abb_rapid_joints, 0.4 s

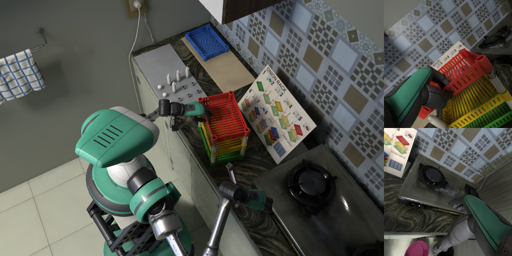R joints 122 105 -77 132 -101 100 -130, 341 -428 1143, 0 1 -100, 86 -51 0, 96, tips 15 -12 123, 21 106 124, 4 106 125, -13 107 122, -28 104 102. L joints 43 14 -30 137 17 -96 24, 454 16 1098, 40 -18 -90, -81 39 -44, 0, tips 16 -46 121, 23 -57 125, 6 -56 125, -10 -43 56, -22 -42 51. Torso joints 253. Base. Camera -124 -688 2438, 32 44 -84, 80 -60 -1
T_ROB_R: MoveAbsJ [121.7,105.4,-77.1,131.8,-100.8,100.1,-129.6], vmax, fine, tool0;
T_ROB_R: g_MoveTo 96.0;
T_ROB_R: Set_thumb [14.9,-12.0,123.1];
T_ROB_R: Set_index [21.1,105.7,124.2];
T_ROB_R: Set_middle [4.0,106.3,125.3];
T_ROB_R: Set_ring [-12.5,106.7,121.6];
T_ROB_R: Set_little [-28.1,104.4,102.2];
T_ROB_L: MoveAbsJ [42.5,13.8,-30.1,136.9,17.2,-96.2,23.7], vmax, fine, tool0;
T_ROB_L: g_MoveTo 0.0;
T_ROB_L: Set_thumb [16.3,-45.5,120.8];
T_ROB_L: Set_index [23.2,-57.2,124.8];
T_ROB_L: Set_middle [6.4,-56.3,124.5];
T_ROB_L: Set_ring [-10.1,-42.6,56.0];
T_ROB_L: Set_little [-21.9,-41.8,50.8];
Set_torso [252.9];
Set_base [0.0,0.0,0.0];

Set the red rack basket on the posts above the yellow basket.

T_ROB_R: MoveAbsJ [121.7,105.5,-77.1,131.8,-100.8,100.1,-129.6], vmax, fine, tool0;
T_ROB_L: MoveAbsJ [41.3,14.6,-30.5,137.5,16.2,-94.8,23.7], vmax, fine, tool0;
T_ROB_L: g_MoveTo 0.5;
T_ROB_L: Set_thumb [21.4,-83.8,94.5];
T_ROB_L: Set_index [18.1,-27.8,107.9];
T_ROB_L: Set_middle [3.6,-28.5,103.6];
T_ROB_L: Set_ring [-10.7,-42.6,56.0];
T_ROB_L: Set_little [-21.5,-41.8,50.7];
Set_base [0.1,0.0,0.0];
